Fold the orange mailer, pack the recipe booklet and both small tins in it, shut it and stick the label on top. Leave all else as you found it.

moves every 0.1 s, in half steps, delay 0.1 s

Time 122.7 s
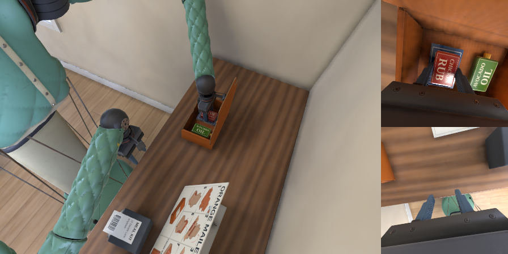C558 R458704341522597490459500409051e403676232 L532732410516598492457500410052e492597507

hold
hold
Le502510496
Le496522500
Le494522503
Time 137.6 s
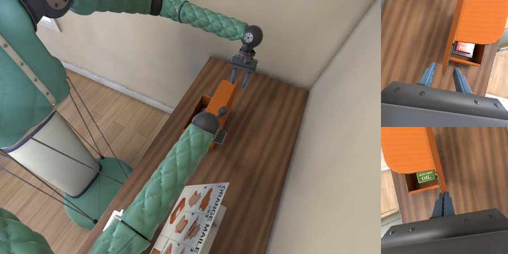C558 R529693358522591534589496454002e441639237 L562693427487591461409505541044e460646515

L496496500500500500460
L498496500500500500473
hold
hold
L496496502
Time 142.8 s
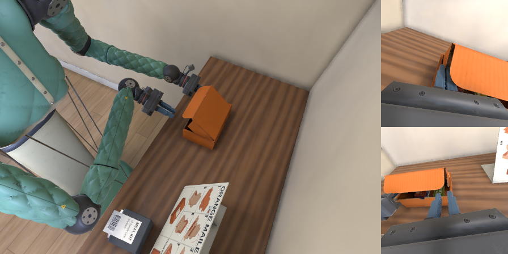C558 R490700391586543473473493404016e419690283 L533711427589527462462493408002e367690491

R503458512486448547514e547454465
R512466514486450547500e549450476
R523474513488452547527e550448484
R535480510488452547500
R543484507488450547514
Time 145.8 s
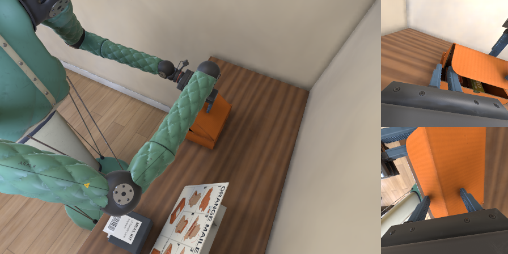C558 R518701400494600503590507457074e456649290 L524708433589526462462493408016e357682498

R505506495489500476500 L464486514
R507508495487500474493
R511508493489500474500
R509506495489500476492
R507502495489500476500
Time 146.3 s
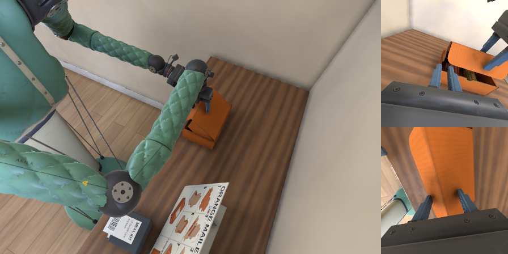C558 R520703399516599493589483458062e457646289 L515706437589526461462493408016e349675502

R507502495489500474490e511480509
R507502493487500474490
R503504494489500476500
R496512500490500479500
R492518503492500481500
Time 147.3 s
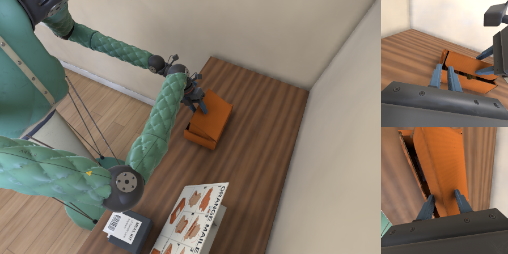C558 R520710399546586478578449463048e459644291 L515706437589526461462493408016e349674502

R487506505516500532500
R490504503518500534500
R490504501514500532504
R490506503513500528500
R490512503511500522504
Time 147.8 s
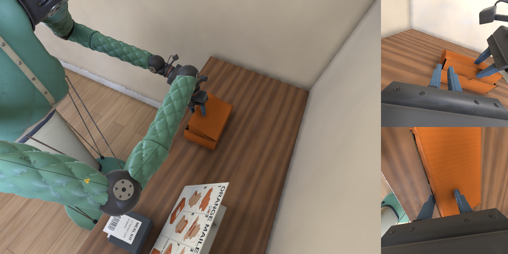C558 R518712400522597490588476459052e456649290 L515706437589526461462493408016e349674502

R487516505508500515500
R490516503508500515500e496512514
R490512503511500526500e496512516
R494512499513500526500
R496516500508500517500
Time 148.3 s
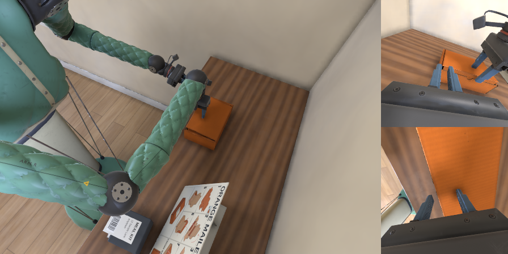C558 R516716401503600498590496457056e454653291 L515706437589526461462493408016e349675502

R496516500503500506500
hold
R496486500
R496458500
R498452500
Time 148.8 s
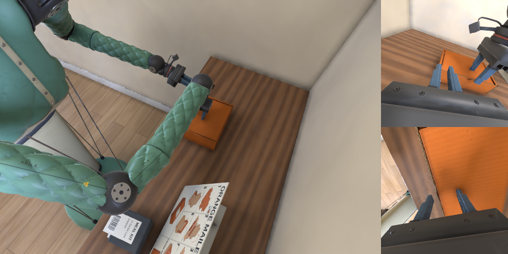C558 R515718401496600502590505457056e453655292 L515706437589526461462493408016e349675502

R498470500
hold
R496496498
hold
R481496478497500494500
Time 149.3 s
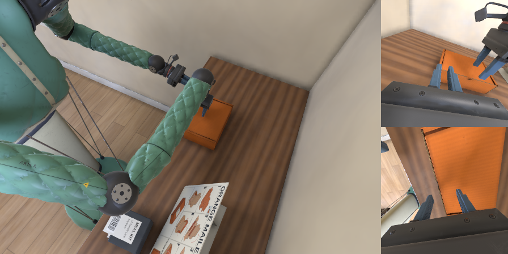C558 R515712401495600502590505457056e454653291 L515706437589526461462493408016e348675502

R451494442492500483500
R430492415491498477497
R423490406489498474500e476494398
R423492406487498474500e475488404
R424492410487498474500e473488410
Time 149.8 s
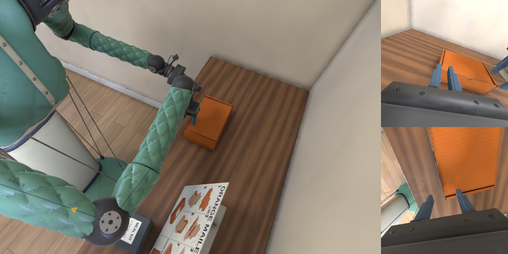C558 R503711385512599496590487458053e449653270 L515705437589526461462493408016e348675502

R424492410487500474500e468488412
R424492408489500474500e466486415
R424492408489498474496
R422492408487498474500
R423492406487500474500
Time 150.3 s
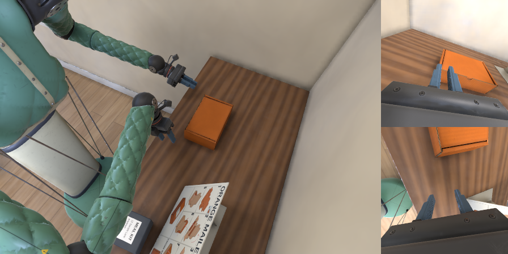C558 R483709360536592486584461462049e439650245 L515706437589526461462493408016e349674502

R423492406487500474500e459482426
R424492408487500474500e460478431
R424492408487498474500e454480432
R424494408487498474496e450482433
R423494406487500474500e448480433
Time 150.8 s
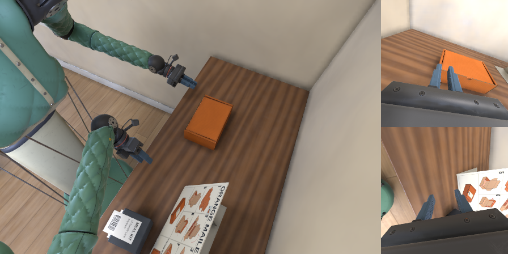C558 R462707335558578477572438469049e427645224 L515706437589526461462493408016e349674502

R424492408489500474495e445480437
R424492408489500473500e422494432
R423492406487500472500e396508427
R421492406487498472500e400496431
R423494406487498472497e417476438
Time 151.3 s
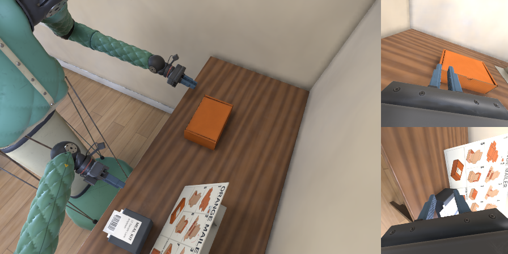C558 R442706310575558470554419477044e406643205 L515706437589526461462493408016e349674502

R423494404487500472500e420468442
R445508423490500479500e419482454
R480532451494500487500e413514471
R501538478e431526486
R501520492e466514496
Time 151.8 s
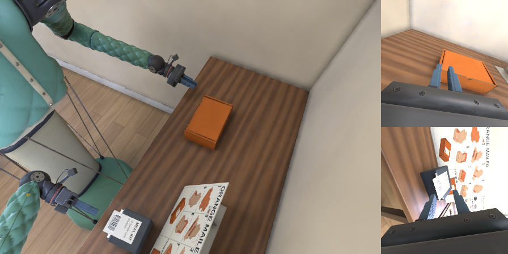C558 R427708288586538466536408486041e383640191 L515705437589526461462493408016e350674503

hold
R500498500
hold
R515504496e486504496
R540516485e463510493
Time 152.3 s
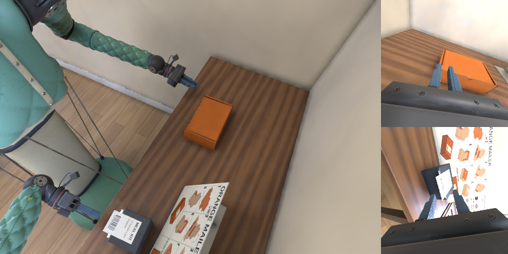C558 R427711287586538466535407486041e378641191 L515706437589526461462493408016e350674502

R551522478e451514492
R545518481e454514494
R530512487e470510498
hold
hold
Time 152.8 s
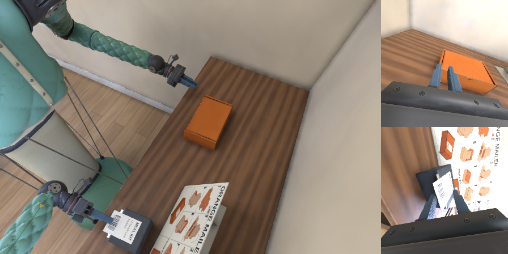C558 R438716283586538466535407486041e368645189 L515705437589526461462493408016e349674503

hold
R498498500500500498460
R498498500
hold
hold
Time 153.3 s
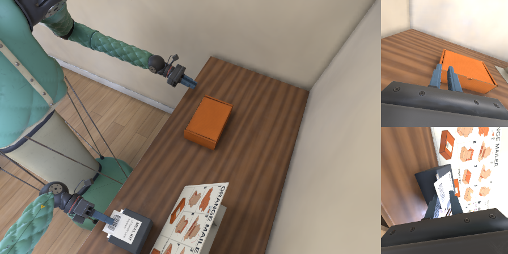C558 R439716283586537466535407486013e368645189 L515706437589526461462493408016e349674503

hold
hold
hold
hold
R500484500e482500496
R504462498e463500491
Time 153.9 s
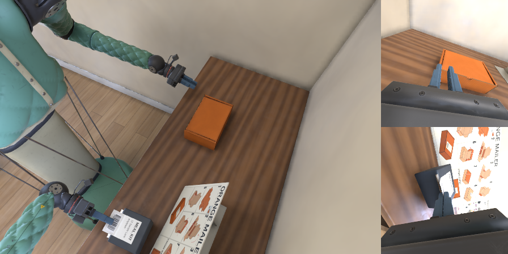C558 R439716283586537466535407486000e368645189 L515706437589526461462493408016e349674503

R506446497e469490488
R504440498e490478485
R506440499
R508442497
R504454497
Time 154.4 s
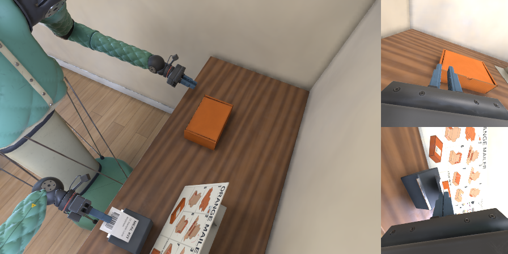C558 R441701282586538466535407486000e362642186 L515706437589526461462493408016e349674502

R500476498
hold
hold
hold
hold
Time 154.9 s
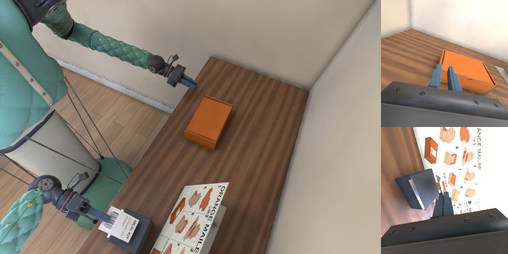C558 R441697282586537466535407486000e362640185 L515705437589526461462493408016e349674503

R498498502
hold
hold
hold
R524496537e556522523
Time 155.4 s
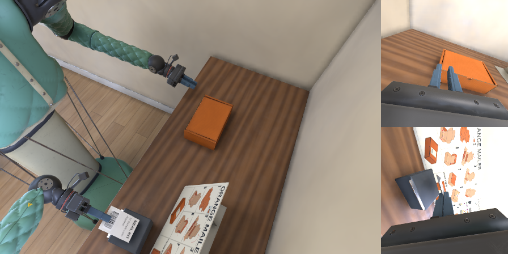C558 R441697282586537466535407486000e362640185 L515706437589526461462493408016e349674503

R551494575e601546548
R563492592e611556564
R563492592500502500500e604556571
R560492590e598552574
R558492590500502500500e592546576
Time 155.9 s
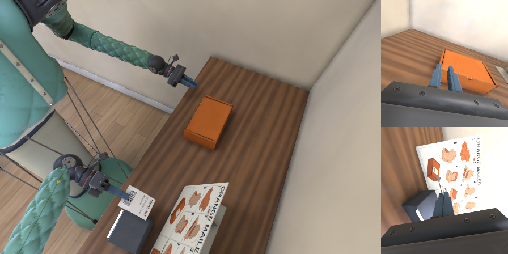C558 R456696302586537465535407486000e384651198 L515706437589526461462493408016e350674502

R556492587e585542579
R556492585e579536578
R558492584500500500500e577530580
R558492584500502500500e573526581
R558492588e570524587
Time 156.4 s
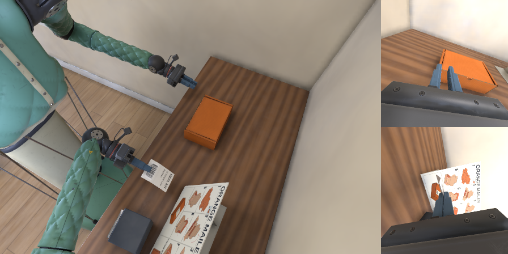C558 R473695326585537464535407486000e407662220 L515706437589526462462493408016e349674502

R556492585e564520584
R556492583e558518586
R558492586500500500500e556514587
R556492585e554510589
R556492583500502500500e549508591 L504496500502500504494
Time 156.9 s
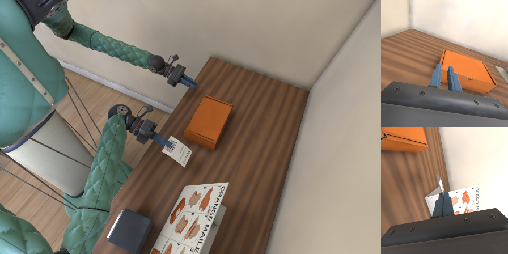C558 R490693350585537463534407486000e425668244 L515706437589526462462493408016e349674502

R556492583e545506590 L535496514511504526500
R556492583e544502590 L567496528521506547491e624490561
R558494584e540500587 L585496532525508557500e655506547
R557494581502500500500e536498587 L581496526525508561495e665520522
R551490575e532494584 L570492506525508559500e678500526
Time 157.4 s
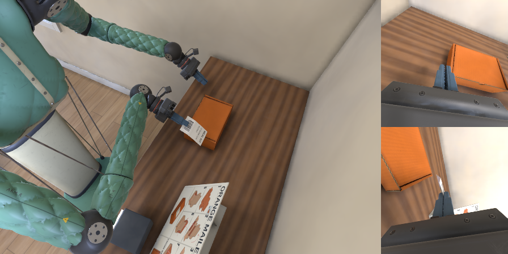C558 R506692373584538461535407485000e437669268 L530706443572560464460492409000e370674511

R546488570500500498500e528492584 L560490489526508555500
R542490568500500498500e526492582 L549490476524506551500
R537494559e521492573 L538494466519504545500
R534492554500500500500e518492571 L533494458517506542500
R528494548e514492564 L529494459516506538500e657436501
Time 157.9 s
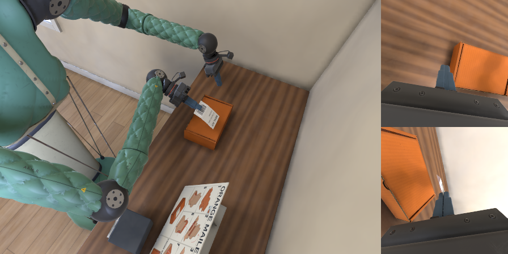C558 R520691392584537461534407485000e444667289 L546705438532592476459491409000e417667518

R522504537e508496551 L525494463514504532500e634446490
R515512526502500500500e503500539 L520496464513504530500e612466475
R512514520 L519496462511504527500e603476466
R510514519 L520494464511504526500e592490457
R508510515 L515494474508502521500
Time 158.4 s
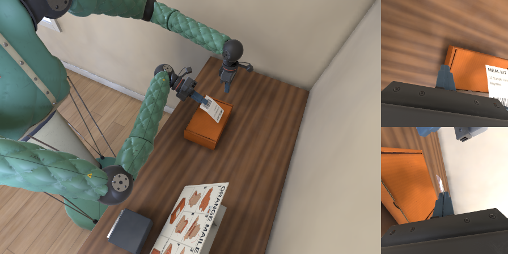C558 R526694401584538460534407484000e446666300 L553705428503599488458490410000e451654515

R503502508 L504494486
L497496496
R494496499
hold
hold
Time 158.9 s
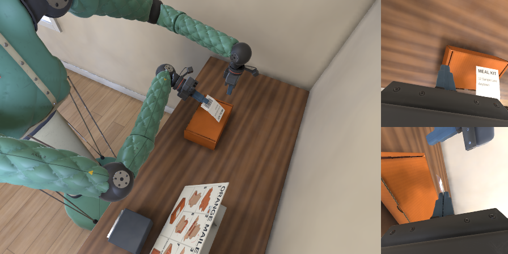C558 R527695403584538460534407484000e446667303 L554705425496599490458489410000e459654510

hold
L500498498
R498496498
hold
hold
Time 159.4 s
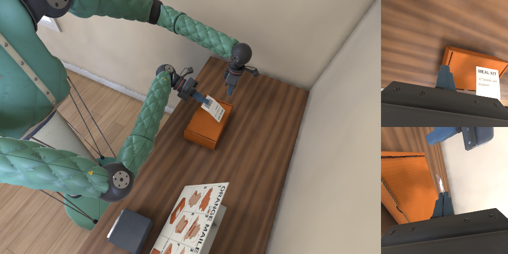C558 R527695402584538461534407484000e446667303 L555705425496599490458489410000e459654510

hold
R496522500
R494548499
R492552499
R490544503
R488536503
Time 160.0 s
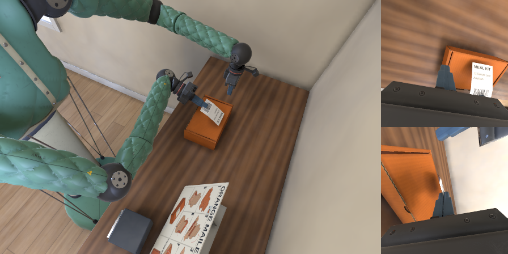C558 R526704402584538460534407484000e443670304 L555705425496599490458489410000e459654510

R487530505e494508519 L495498495
R487528505e496504520 L480504467
R490524503 L466512435
R490520501 L459514421
R492518501 L459514419
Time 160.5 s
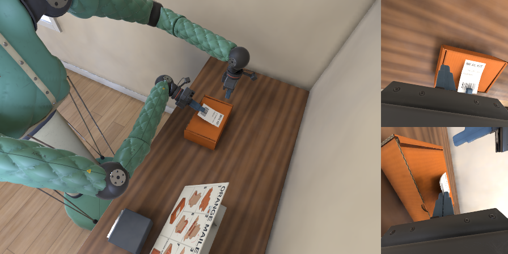C558 R524713404584538460534407484000e440673306 L551707418496599490458489410000e459657507

R494510501 L458518418
L459522424
L467532442
L481536461500502500500
L488528480
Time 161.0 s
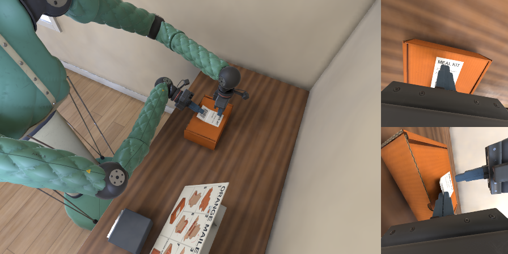C558 R523716404584538460534407484000e439674307 L542714398496599490458490410000e460668497

L493514493500500500500
L496506500
R496498500500500500510 L498506502
hold
hold
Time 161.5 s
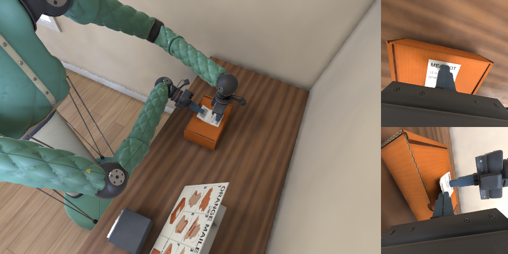C558 R523716404584538460534407484000e439674307 L541718396496599490457490410000e460670495

hold
R492498499500500500500
R474490497
R452482496500500500508 L496502502
R441474491 L483488506
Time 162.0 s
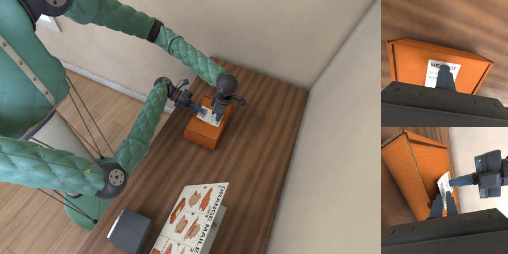C558 R521715404584537460534407484010e439674306 L541718396496599490457489410000e460670495

R436470482500502500521 L468476514
R425460471e464536467 L457486519
R418452464500500500522e432566464 L455504519
R414450457e407580467 L470510513
R422454458e406572479 L490508503
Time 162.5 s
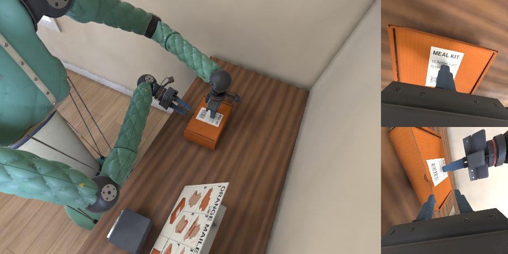C558 R503706398584538461534407484059e430683297 L533717399496599490457490410000e455668502

R451472472e438544493 L498508500
R483490488e479516504 L500508498
L500506500
L498502502
L485488506
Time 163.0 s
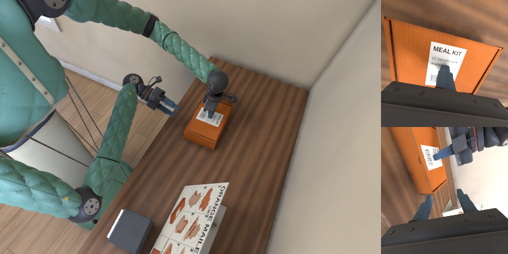C558 R492700393584538461534407484060e416693293 L532719400496599490457490410000e454668502

L468476514
L455484519
L455502519
L471512511
L490510503
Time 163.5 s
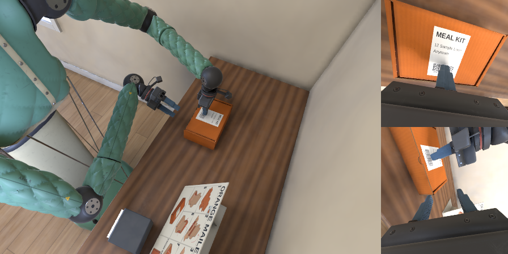C558 R493700393584537460534407484060e416694293 L524717404496599490457490410000e449664508

L498508498
L500506498
hold
L498498500e499508494
L498464502e506496501
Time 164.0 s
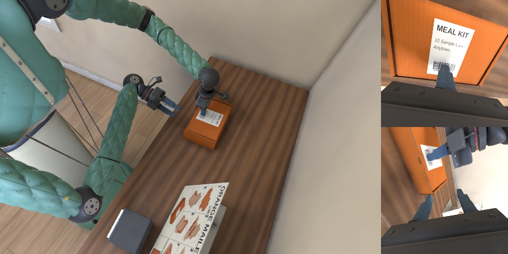C558 R493700393584537460534407484060e416693293 L523719404496599491457490410000e448664508

L499426508500500500522e515476512
L501414528e513456528
L502420551500500500540e501446540
L502432565500500500525
L503436573500500500530
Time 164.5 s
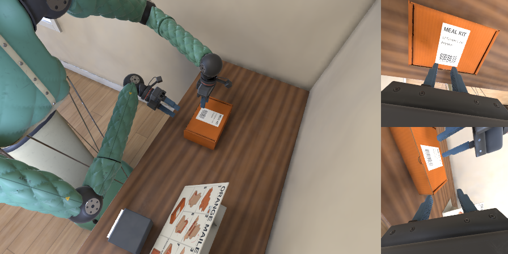C558 R493700393584538460534407484060e417694293 L524703410496599490457490410040e449656515

L505438575
L504442567
L501462540
hold
hold
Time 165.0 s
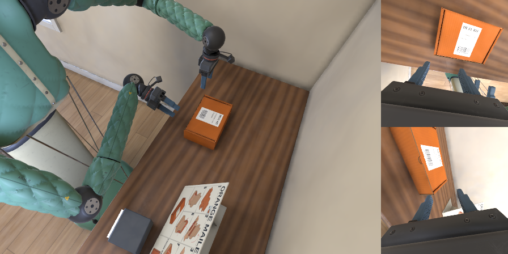C558 R493700393584537460534407484060e416694293 L526689427496599490457489410070e444642526

hold
hold
hold
R496496502 L496496502
R494496501 L496496502
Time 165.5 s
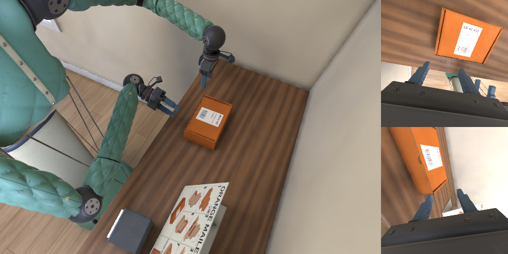C558 R493700393584538460534407484060e416694293 L526689428496599490457489410070e444641526

hold
L496498500
hold
R498498500
hold
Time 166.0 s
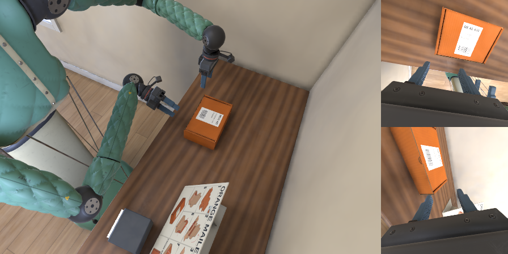C558 R492700393584537460534407484060e416694293 L526689428496599490457489410070e443641526

L496496500
hold
hold
hold
hold
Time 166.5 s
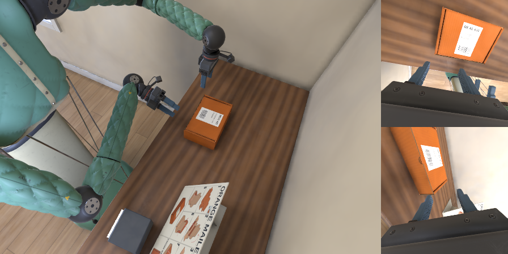C558 R492700393584537460534407484060e416694293 L526689428496599490457489410070e443641526

done
